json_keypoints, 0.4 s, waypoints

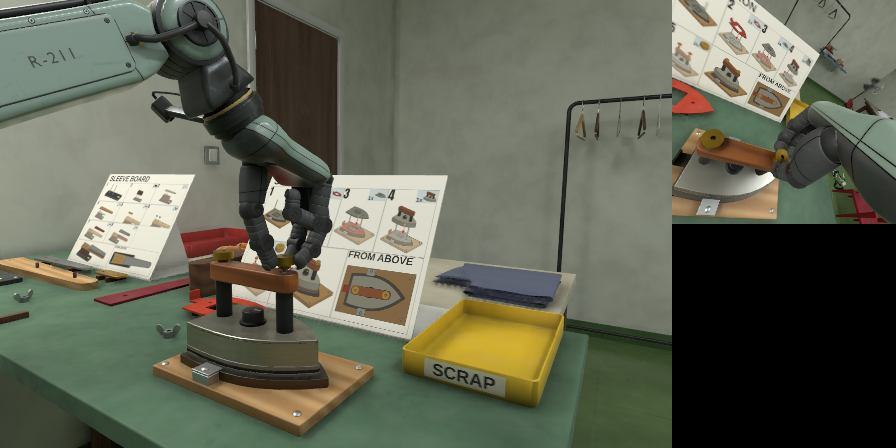R 603 -164 1010, 0 0 -100, 91 -42 0, 17, tips 20 38 148, 31 74 150, 8 73 150, -13 50 69. Base. Camera 165 -450 1108, 89 44 -12, 44 -90 0
{"arm": {"points": [602.3, -163.6, 1130.0, 585.9, -156.1, 1009.9, 619.2, -171.5, 1010.0], "thumb": [20.3, 37.7, 148.4], "index": [31.4, 73.8, 149.9], "middle": [7.6, 73.2, 150.0], "ring": [-13.5, 49.9, 69.1]}, "base": [0.0, 0.0, 0.000]}

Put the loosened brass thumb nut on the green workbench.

{"arm": {"points": [602.5, -163.5, 1130.3, 591.7, -165.1, 1010.3, 614.0, -163.1, 1010.3], "thumb": [20.4, 55.8, 142.6], "index": [29.7, 65.3, 147.3], "middle": [7.4, 65.2, 146.3], "ring": [-13.5, 50.9, 67.1]}, "base": [0.2, 0.0, 0.001]}
